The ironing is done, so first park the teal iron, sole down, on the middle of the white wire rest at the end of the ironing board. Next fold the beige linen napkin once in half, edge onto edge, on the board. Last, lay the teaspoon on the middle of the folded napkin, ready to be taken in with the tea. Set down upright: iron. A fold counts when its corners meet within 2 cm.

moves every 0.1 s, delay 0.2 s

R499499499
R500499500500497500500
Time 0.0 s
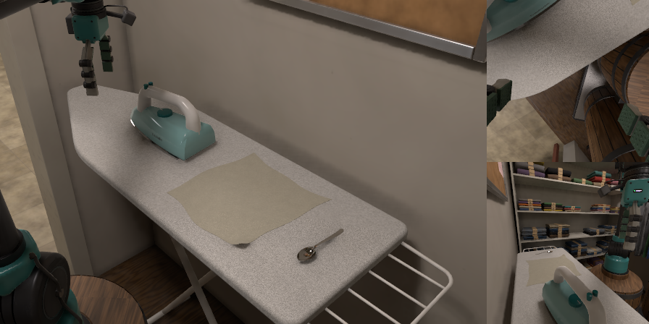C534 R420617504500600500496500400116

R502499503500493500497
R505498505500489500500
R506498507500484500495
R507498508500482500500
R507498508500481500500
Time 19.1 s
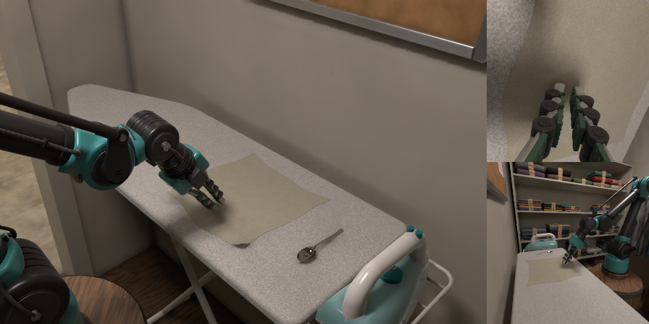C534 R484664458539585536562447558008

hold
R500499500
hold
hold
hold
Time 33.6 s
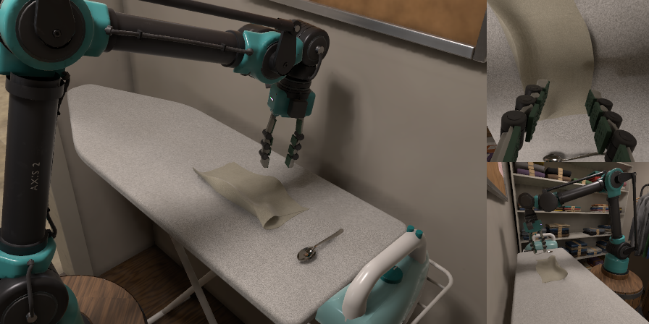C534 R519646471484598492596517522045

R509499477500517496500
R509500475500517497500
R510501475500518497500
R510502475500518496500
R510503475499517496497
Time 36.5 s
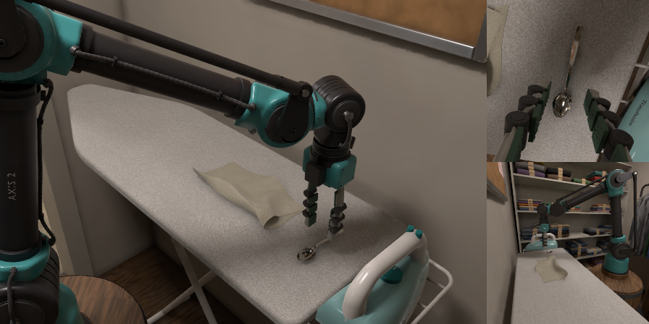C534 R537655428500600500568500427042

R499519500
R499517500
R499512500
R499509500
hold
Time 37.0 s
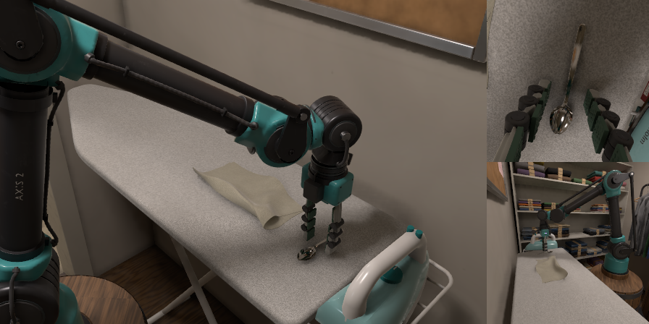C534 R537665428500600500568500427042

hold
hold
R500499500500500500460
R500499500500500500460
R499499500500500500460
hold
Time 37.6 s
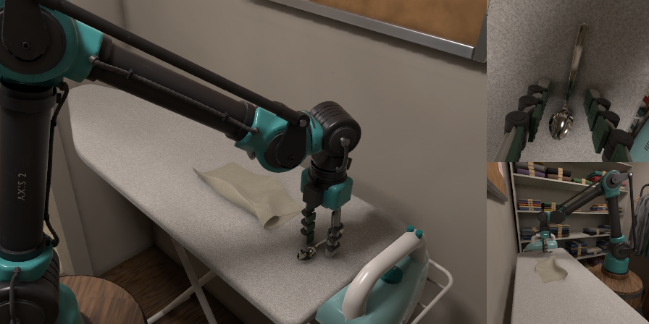C534 R537667428500600500568500427042

hold
R500499499500500500467
hold
hold
R499498500
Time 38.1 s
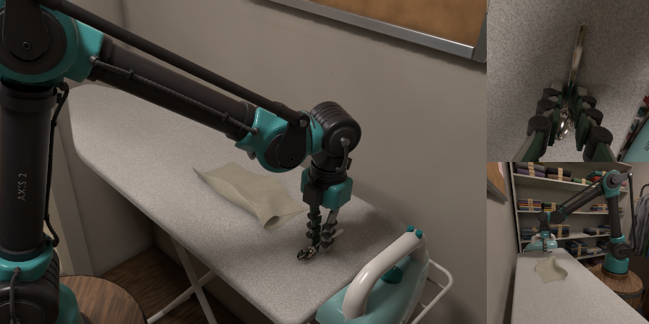C534 R537667428500600500568500427006

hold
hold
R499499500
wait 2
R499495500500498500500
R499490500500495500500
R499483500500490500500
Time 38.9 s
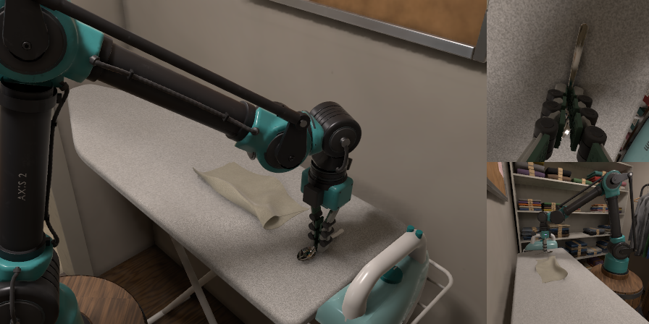C534 R537667428500600500569500427004

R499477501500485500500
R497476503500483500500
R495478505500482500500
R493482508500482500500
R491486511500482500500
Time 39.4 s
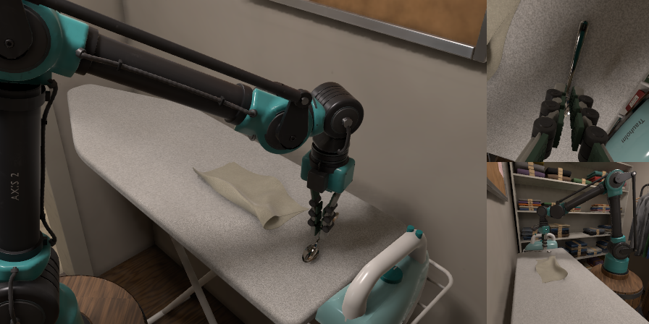C534 R536657429500600500584500445006

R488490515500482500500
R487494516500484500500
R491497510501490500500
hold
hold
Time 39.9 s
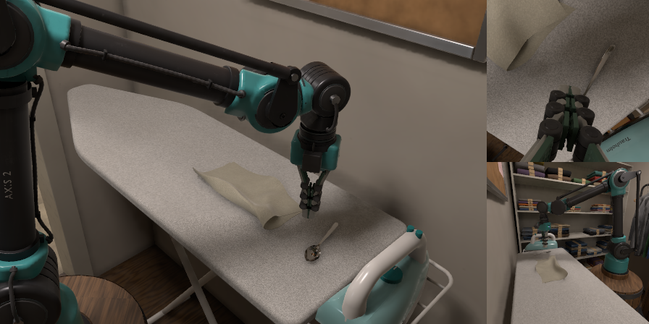C534 R531652436500600499596500474000

R501500498500503500510
R504502496500506500520
R507504493500510500500
R510506491500514500535
R511507490500516500500
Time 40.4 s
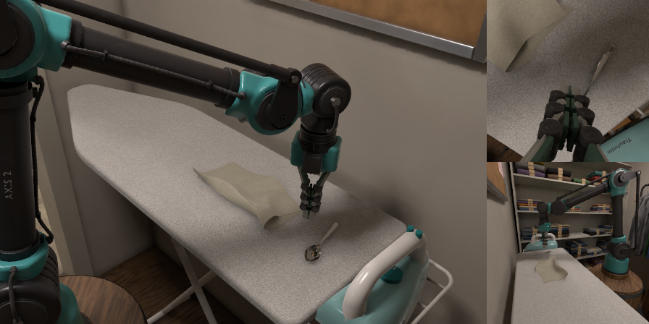C534 R532653435500600500595500469000

R511507491500515500537
R509505492500512500500
R506503495499508499500
R502500498499504499500
hold
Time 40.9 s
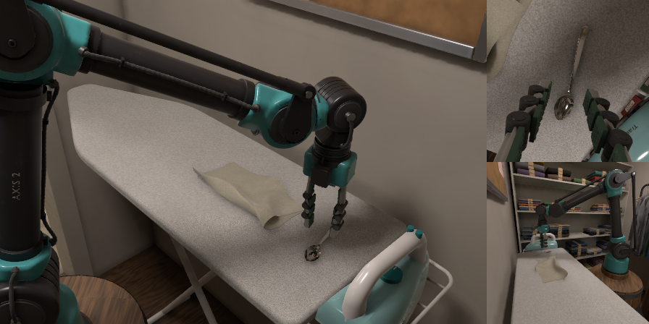C534 R538657431499600501584501447041

hold
hold
R499504500
R499510499
R499516500
R499518500
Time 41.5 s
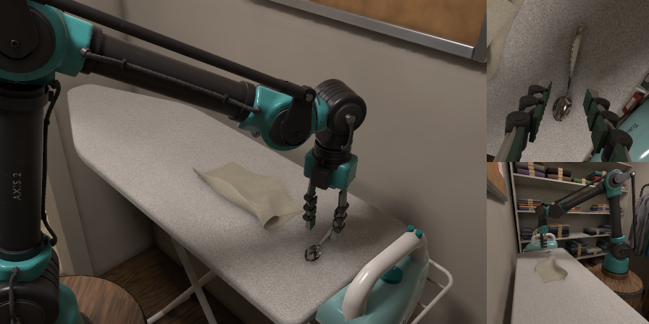C534 R538658430500600500583500445041

R499516500
R500512499
R500506500
hold
R499499500500500500460
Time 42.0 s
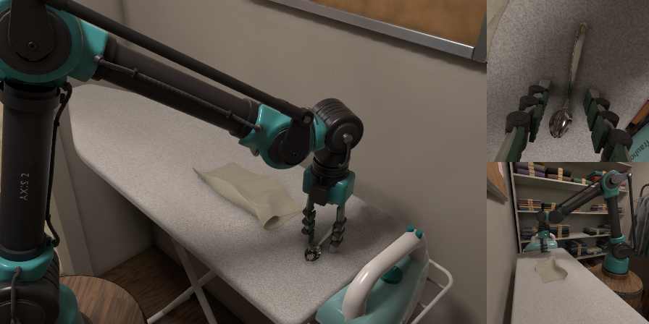C534 R538667430500600500583500445041

hold
hold
hold
hold
hold
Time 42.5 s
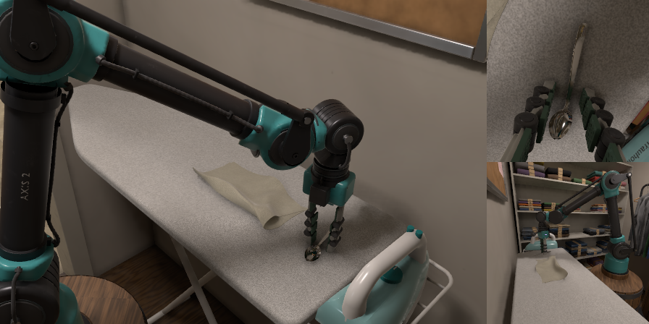C534 R538667430500600500583500445024

hold
hold
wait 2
R499494500500498500500
R499489500500494500500
R499481500500490500500
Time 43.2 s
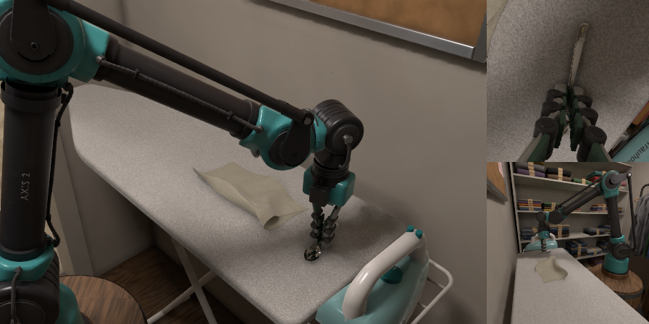C534 R538667430500600500584500445004

R498475501500486500500
R495474504500483500500
R492477508501482500500
R489482512501482500500
R486487516500481500500
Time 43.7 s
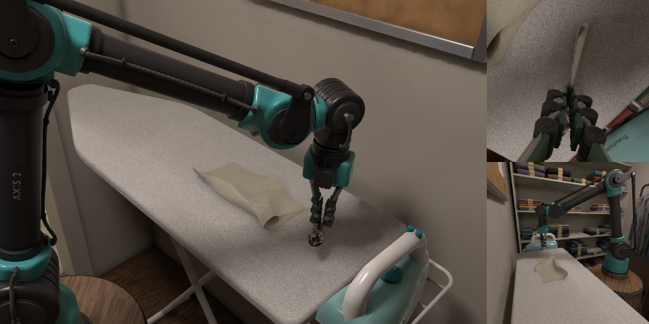C534 R537656432500600500594500466004

R483493520500481500500
R480496523500482500500
R479498525500482500500
R479499525501482500500
R478499525501481500500
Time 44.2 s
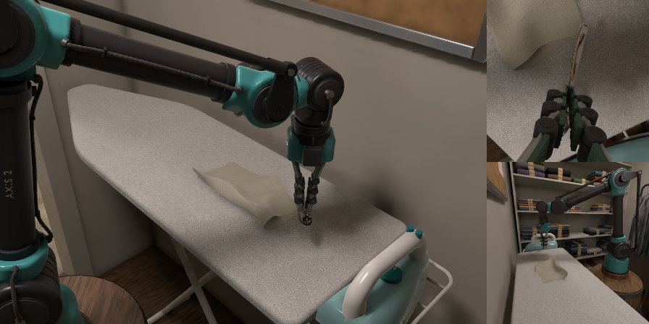C534 R529652442500600499600500500004

R478499525501481500500
R478499525500482500500
R479499525500482501500
R479498525500481501500
R479499525501481500500
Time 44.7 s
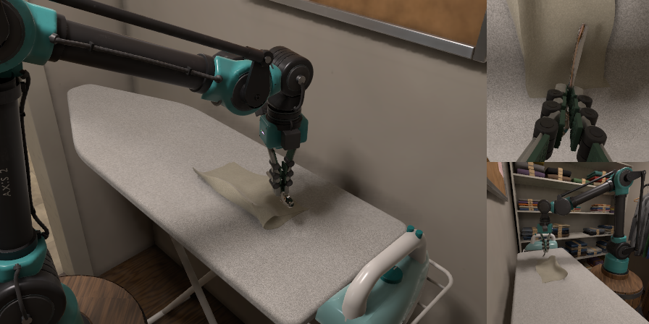C534 R517652456501600499594500534004

R479500524501482500500
R481502522501483500500
R485505517500485501500
R489508512500488501500
R492513508501493500500
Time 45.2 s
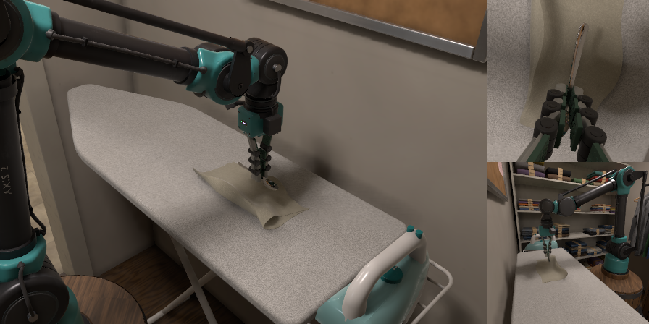C534 R507653468501600500578500563004

R493517507
R496516504
R498511501
R499505500
hold
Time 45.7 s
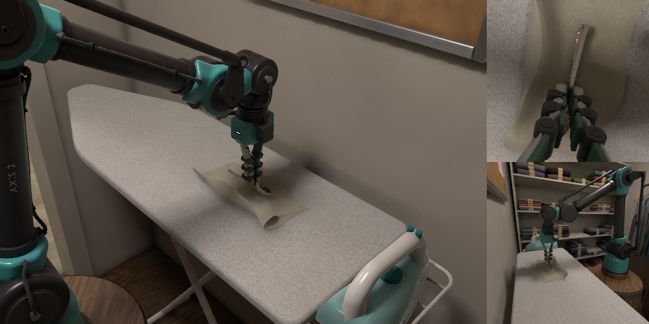C534 R504661472500600500572500569004

hold
R499499499
hold
R500502499
R500506499
R500508500
R499507500500500500512
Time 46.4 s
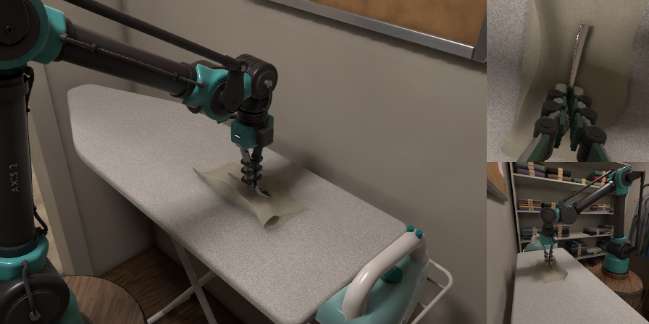C534 R504663472500600500572500569004

hold
R499500499
hold
hold
hold
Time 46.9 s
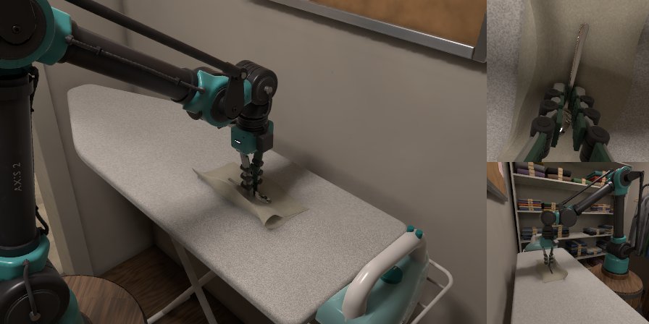C534 R504666472500600500572500569014

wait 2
R499494500
R499489500
R499480499
R499473498500500500507
R497466497
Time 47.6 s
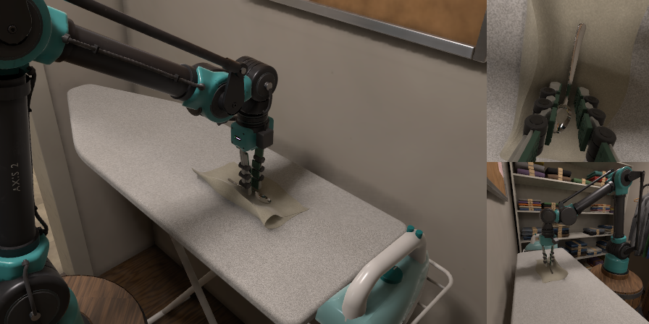C534 R504663472500600500572500569018

R494463495500500500539
R490459491
R487457487500500500540
R484456485500500500540
R483458484500500500540
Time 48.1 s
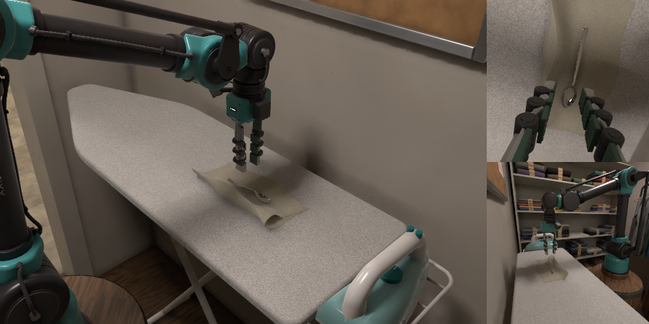C534 R501644470500600500572500569036

R485464486500500500540
R488471489500500500540
R491480492500500500531
R494487495
hold
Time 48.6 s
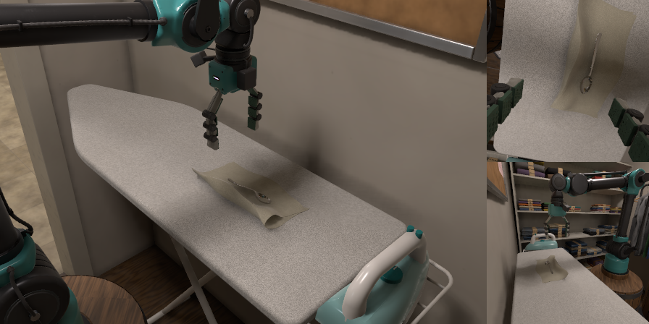C534 R494625463500600500572500569105

R499497499
hold
hold
hold
hold
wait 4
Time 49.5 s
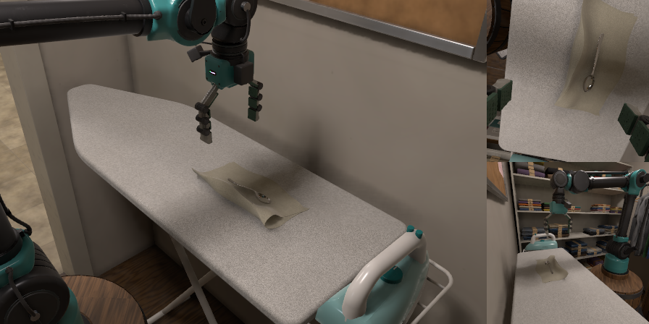C534 R493623462500600500572500569115

hold
hold
hold
hold
hold
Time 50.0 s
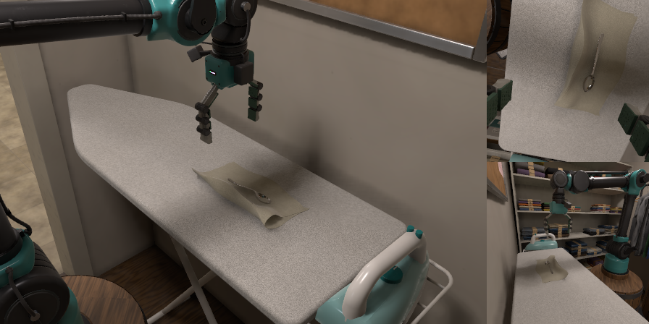C534 R493623462500600500572500569115

hold
hold
hold
hold
hold
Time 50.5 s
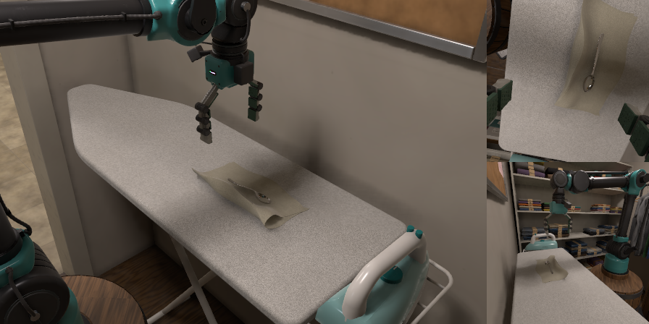C534 R493623462500600500572500569115

done
